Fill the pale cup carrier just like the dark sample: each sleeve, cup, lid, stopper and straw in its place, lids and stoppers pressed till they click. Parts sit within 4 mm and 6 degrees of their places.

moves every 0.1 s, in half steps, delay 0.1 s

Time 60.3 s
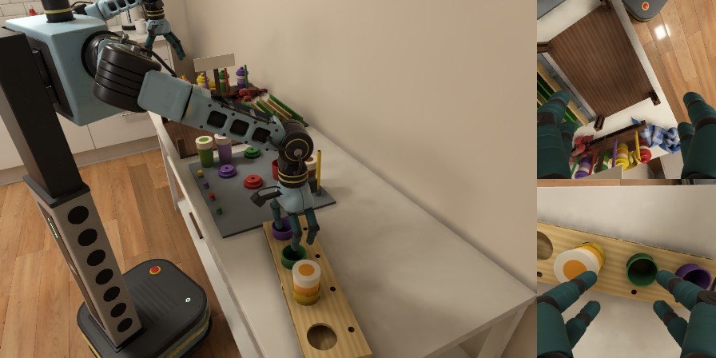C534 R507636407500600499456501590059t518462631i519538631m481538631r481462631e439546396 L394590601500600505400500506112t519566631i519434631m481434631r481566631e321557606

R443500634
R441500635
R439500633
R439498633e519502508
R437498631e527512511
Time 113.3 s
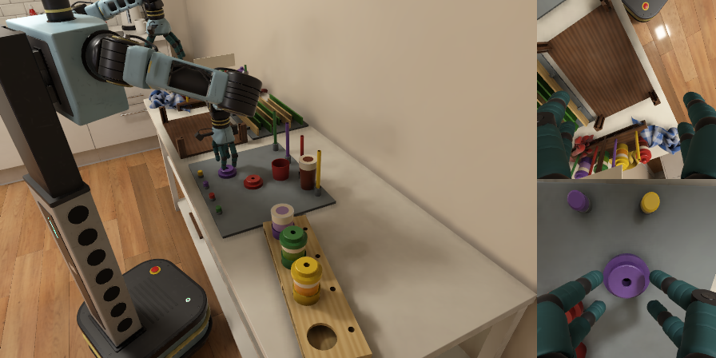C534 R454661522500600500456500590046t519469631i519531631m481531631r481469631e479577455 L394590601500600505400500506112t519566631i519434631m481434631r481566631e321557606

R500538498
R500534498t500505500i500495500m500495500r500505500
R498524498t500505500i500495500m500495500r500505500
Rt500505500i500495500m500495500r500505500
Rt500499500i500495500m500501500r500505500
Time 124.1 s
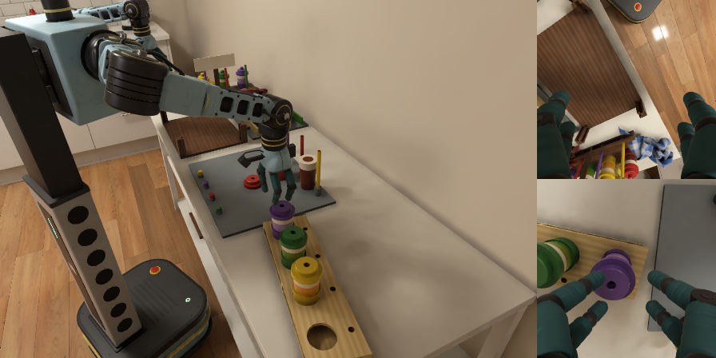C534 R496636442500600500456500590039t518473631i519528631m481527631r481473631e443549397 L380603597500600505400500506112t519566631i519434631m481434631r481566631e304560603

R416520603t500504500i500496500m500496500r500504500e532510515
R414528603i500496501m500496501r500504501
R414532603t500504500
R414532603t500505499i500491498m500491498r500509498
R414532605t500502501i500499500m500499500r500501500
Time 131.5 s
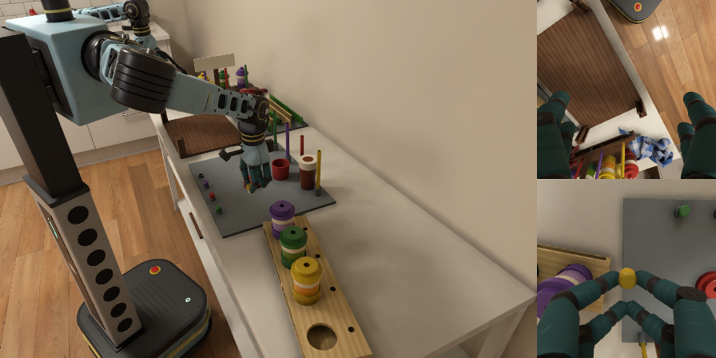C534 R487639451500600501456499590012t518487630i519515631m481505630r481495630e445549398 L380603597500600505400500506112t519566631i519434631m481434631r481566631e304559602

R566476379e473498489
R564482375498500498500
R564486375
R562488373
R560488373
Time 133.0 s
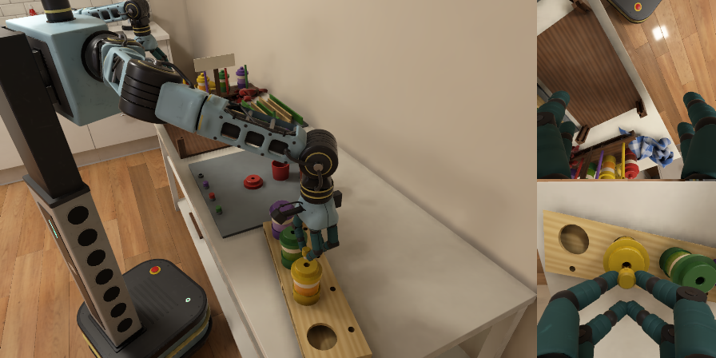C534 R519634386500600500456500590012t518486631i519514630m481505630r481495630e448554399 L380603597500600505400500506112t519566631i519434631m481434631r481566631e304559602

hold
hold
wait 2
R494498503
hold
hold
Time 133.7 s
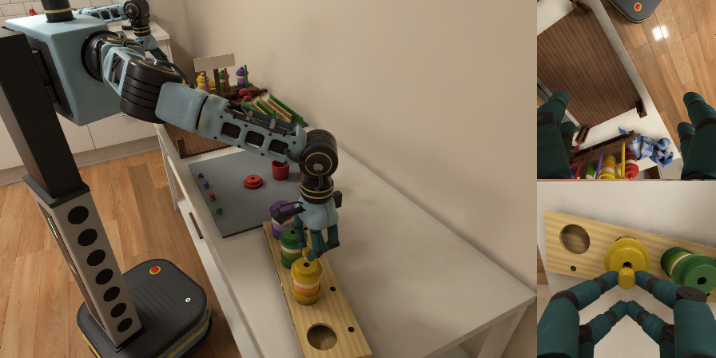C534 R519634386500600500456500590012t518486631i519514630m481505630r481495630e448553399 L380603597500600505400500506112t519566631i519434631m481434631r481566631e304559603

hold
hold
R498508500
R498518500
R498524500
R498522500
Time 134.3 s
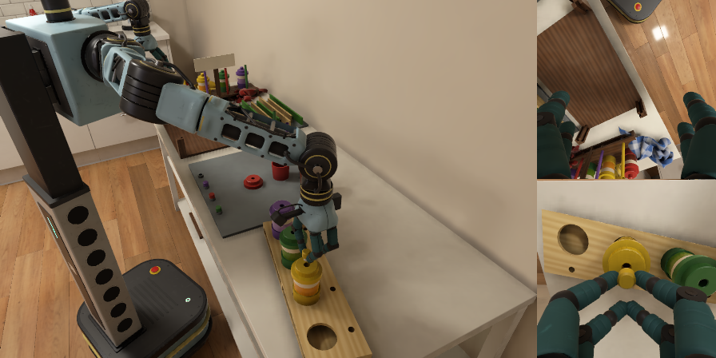C534 R519637386500600500456500590012t518486631i519514630m481505630r481495630e449554400 L380603597500600505400500506112t519566631i519434631m481434631r481566631e304559602

R498520500
R498516498
R496510498
hold
hold
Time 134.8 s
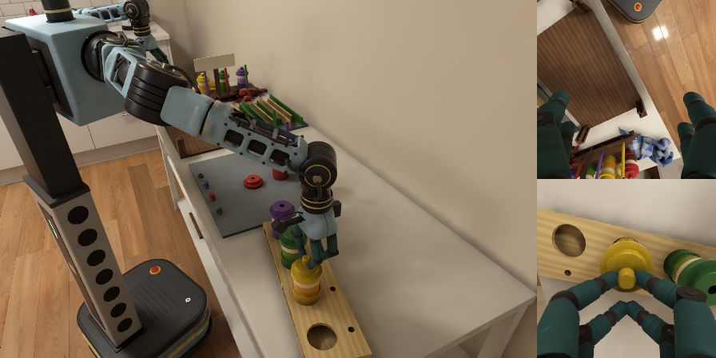C534 R519640386500600500456500590012t518486631i519514630m481505630r481495630e450555400 L380603597500600505400500506112t519566631i519434631m481434631r481566631e304559602

hold
Rt500511496i500483492m500486492r500514492
Rt500504499i500494498m500495498r500505498
Rt500499500i500501500m500501500r500499500
Rt500497500i500503500m500503500r500497500
Rt500495500i500505500m500505500r500495500
Rt500494500i500506500m500511500r500489500
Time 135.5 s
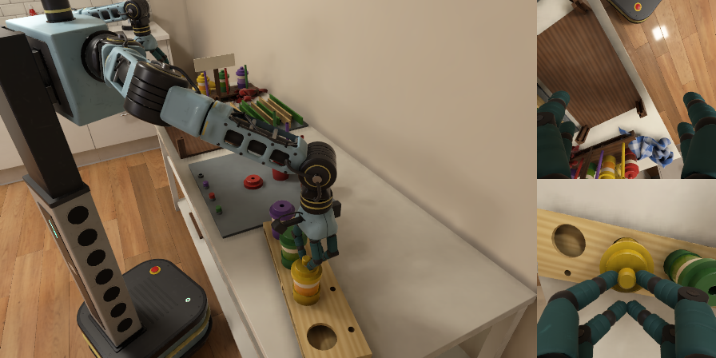C534 R519640386500600500456500590017t518484631i519517631m481508630r481492630e450555400 L380603597500600505400500506112t519566631i519434631m481434631r481566631e304559602

Rt500496500i500504500
Rt500499500i500500501m500508501r500492501
Rt500501500i500498500
R496488500
R496476500t500505500i500495500m500495500r500504500
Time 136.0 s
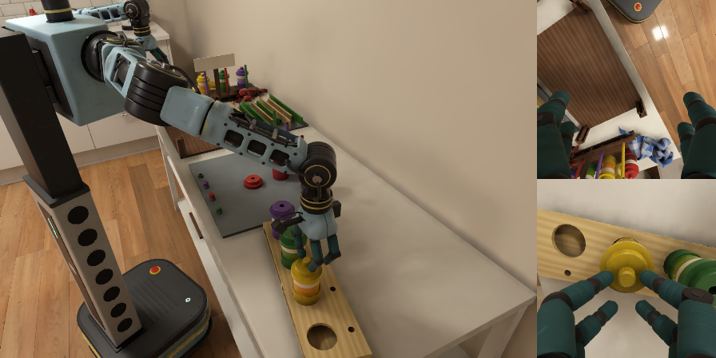C534 R519640386500600500456500590024t518480631i519520631m481518631r481482631e450555400 L380603597500600505400500506112t519566631i519434631m481434631r481566631e304559602

R496470498m500495500r500505500
R496472498t500505500i500495500m500495500r500505500
Rt500505500i500495500m500495500r500505500
Rt500505500i500495500m500495500r500505500
R498498500t500505500i500495500m500495500r500505500
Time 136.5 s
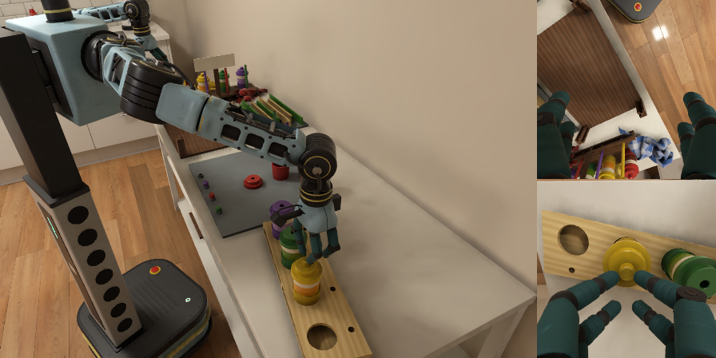C534 R519636386500600500456500590011t518487631i519514631m481512631r481488631e448554399 L380603597500600505400500506112t519566631i519434631m481434631r481566631e304559602

R496502500t500505500i500495500m500495500r500505500
R496506500t500505500i500495500m500495500r500505500
R496508500t500505500i500495500m500495500r500505500
R498510500t500502500i500497500m500498500r500502500
R498512500t500504498i500493497m500492497r500507497
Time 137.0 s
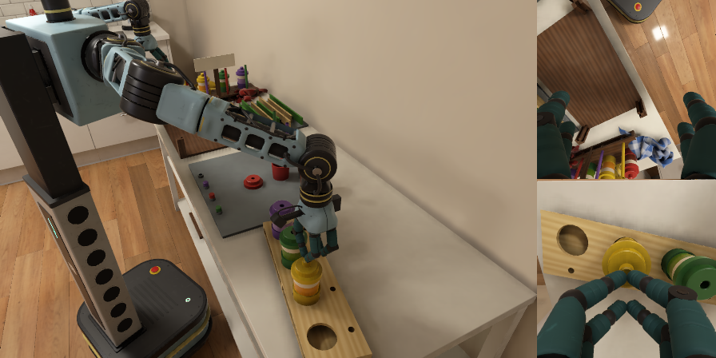C534 R519637386500600500456500590000t518494631i519508631m481507632r481493632e449554400 L380603597500600505400500506112t519566631i519434631m481434631r481566631e304559602

Rt500506497i500490495m500490495r500510495
Ri500491496
hold
Rr500509496
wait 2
R495490507e489500493
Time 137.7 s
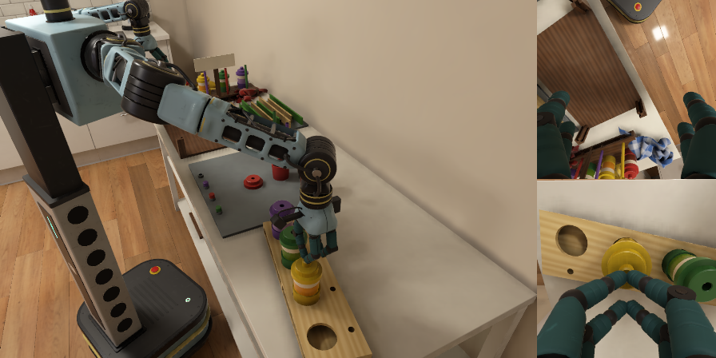C534 R519637386500600500456500590000t518493631i519507631m481506631r481494631e449554400 L380603597500600505400500506112t519566631i519434631m481434631r481566631e304559602

R492474517m500491496e479494488
R480468542t500501499i500497498m500497498r500503498
R469472567t500491501i500507500m500507500r500493500
R455486597t500485500i500514500m500514500r500486500
R447498616m500514500r500486500
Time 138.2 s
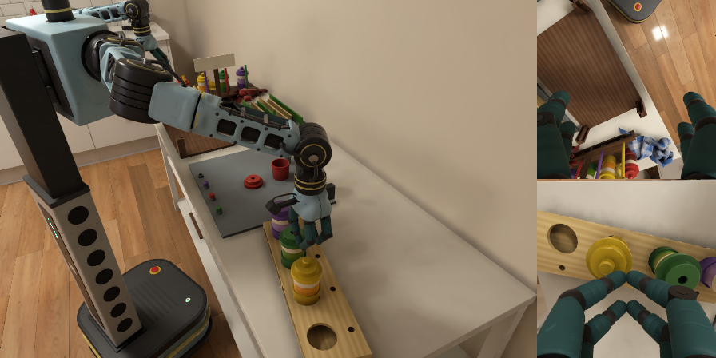C534 R515633396500600499456501590008t518487631i519511631m481511631r481489631e443551397 L380603597500600505400500506112t519566631i519434631m481434631r481566631e304559602

R440506625t500492500
R437508629
R432508627i500502500e485490495
R430508628e494494499
R428508626e502498502
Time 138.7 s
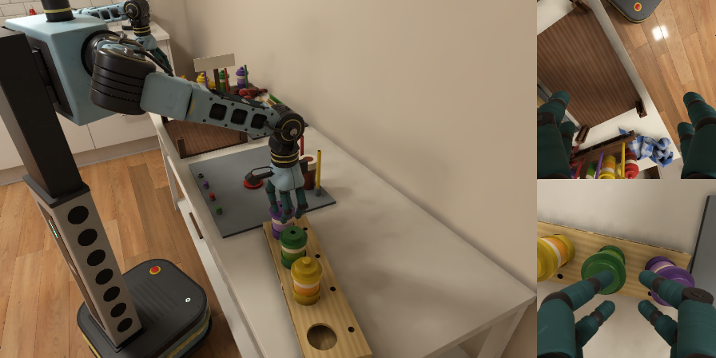C534 R502635423501600499456501590025t518479631i519521631m481521631r481479631e438548395 L380603597500600505400500506112t519566631i519434631m481434631r481566631e304559603

R426510624e511498505
R424514622e519502508
R424522620e534508515
R421528616e544510520
R421534614e553518523
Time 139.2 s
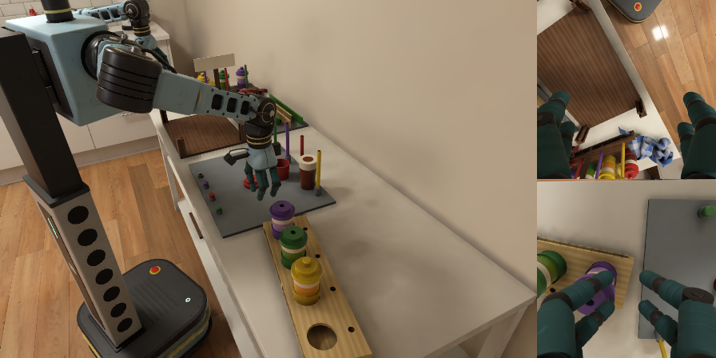C534 R487639448501600499456501590026t518479631i519521631m481521631r481479631e443548397 L380603597500600505400500506112t519566631i519434631m481434631r481566631e304559603

R419538613
R417538611
R414538609
R414538607
R412538605
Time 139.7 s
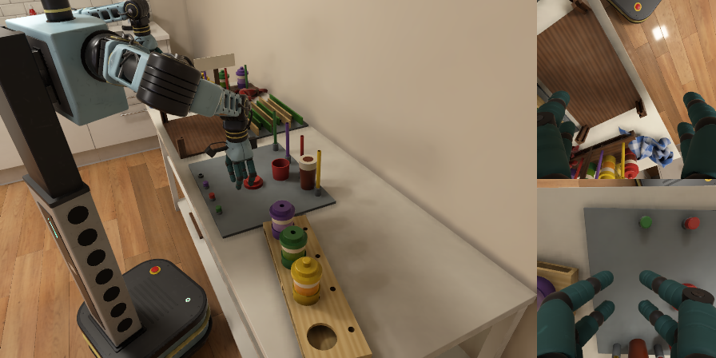C534 R470647472500600499456501590026t518479631i519521631m481521631r481479631e459554407 L380603597500600505400500506112t519566631i519434631m481434631r481566631e304559602

R410538603
R408538602
R407538600
R411536593
R418536583e540562615
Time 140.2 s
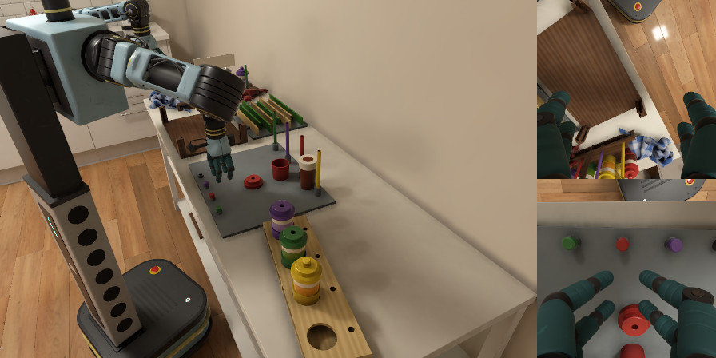C534 R452655494500600499456501590026t518479631i519521631m481521631r481479631e474568429 L380603597500600505400500506112t519566631i519434631m481434631r481566631e304559602

R438534562e525546594
R456532541
R476522520
hold
hold
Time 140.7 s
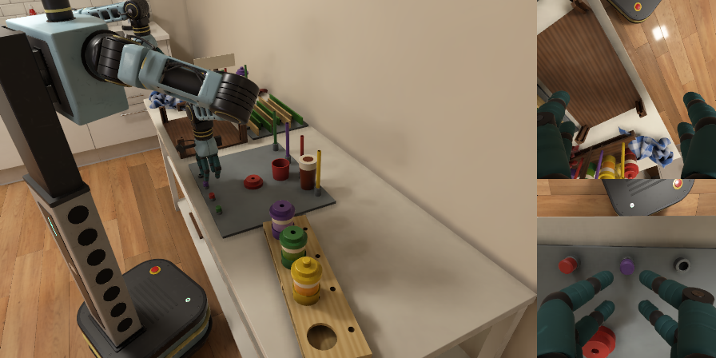C534 R443661503500600499456501590026t518479631i519521631m481521631r481479631e478575442 L380603598500600505400500506112t519566631i519434631m481434631r481566631e304559602

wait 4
R500500498
R502500496
hold
R500498498
hold
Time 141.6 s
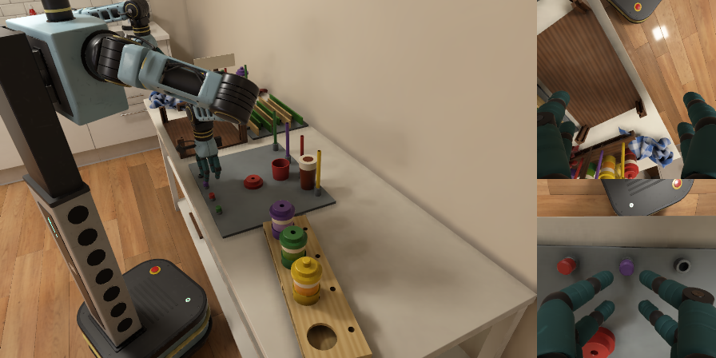C534 R443661502500600500456500590026t518479631i519521631m481521631r481479631e477575442 L380603597500600505400500506112t519566631i519434631m481434631r481566631e304559602

hold
R498516500
R498534498t500505500i500495500m500495500r500505500
R498542498
R498538498t500505500m500495500
R498526498t500505500i500495500m500495500r500505500
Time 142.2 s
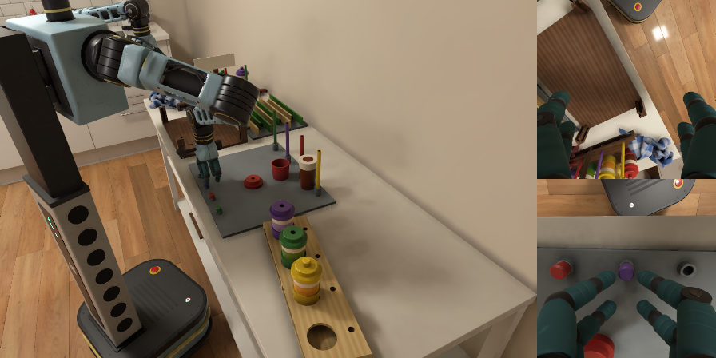C534 R443667503500600500456500590018t518483631i519517631m481517631r481482631e477578444 L380603597500600505400500506112t519566631i519434631m481434631r481566631e304559602

Rt500503500i500495500m500495500r500505500
Rt500499500i500501500m500495500
Rt500499500i500501500m500495500r500505500
Rm500495500r500505500
Rm500495500
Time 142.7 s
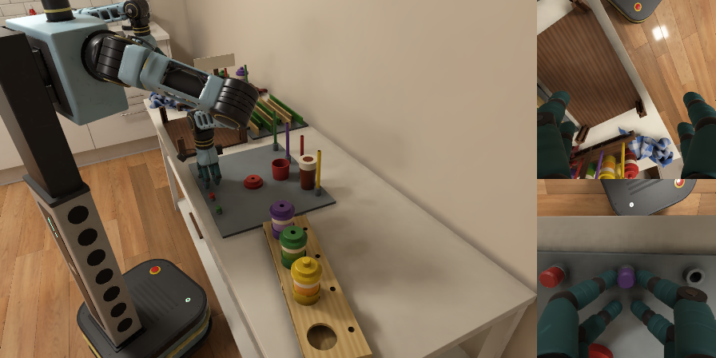C534 R443669502500600500456500590017t518484631i519517631m481511631r481489631e477579444 L380603597500600505400500506112t519566631i519434631m481434631r481566631e304559602

Rm500495500r500505500
Rm500496500r500505500
Rt500504499i500496499m500497499r500503499
Rt500510496i500486495m500489494r500511494
Rt500515494i500478491m500481489r500519489
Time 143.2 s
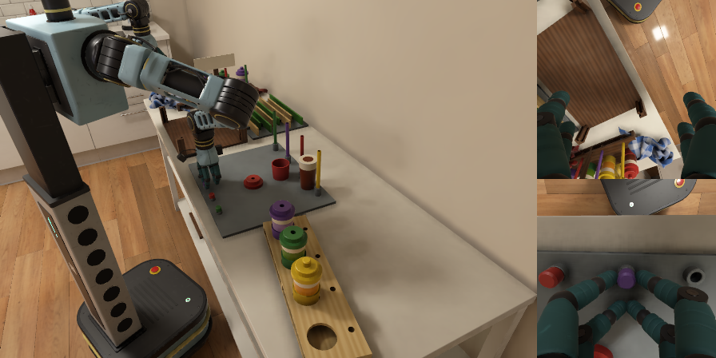C534 R443669502500600500456500590015t518485631i519516631m481506631r481493631e477579444 L380603597500600505400500506112t519566631i519434631m481434631r481566631e304559602

Rt500515493i500476489m500479487r500521488
R500494500i500477489
R500488500m500480488
R500482498t500514494
R498476498
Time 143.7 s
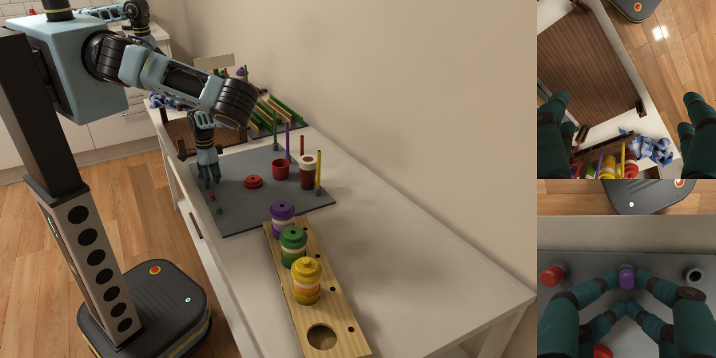C534 R443668503500600500456500590012t518487630i519515631m481505630r481494630e477578444 L380603597500600505400500506112t519566631i519434631m481434631r481566631e304559602

R498472498
R498470498
R500478498
hold
hold
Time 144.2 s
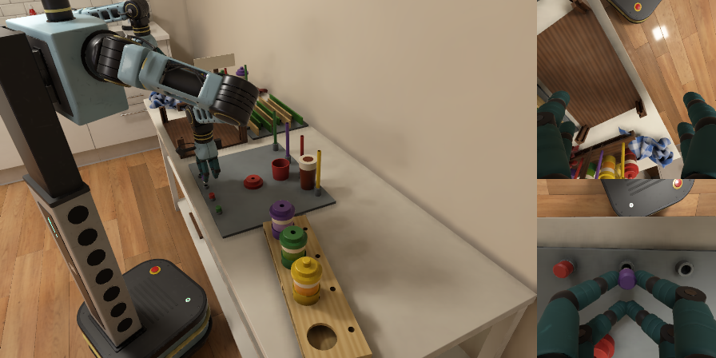C534 R443663502500600500456500590012t518487630i519515631m481505630r481494630e477576442 L380603597500600505400500506112t519566631i519434631m481434631r481566631e304559602

hold
hold
R511492485
R527484469
R551472445
R567466427
